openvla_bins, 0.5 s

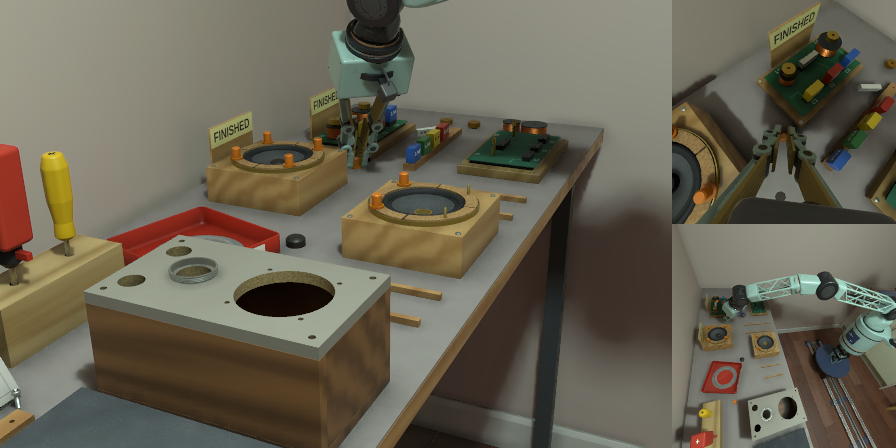R 36 -127 1478, -9 65 76, 97 -10 21, 12. Camera 1316, -2 -93 -38

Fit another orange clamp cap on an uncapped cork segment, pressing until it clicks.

132 120 116 128 128 128 12
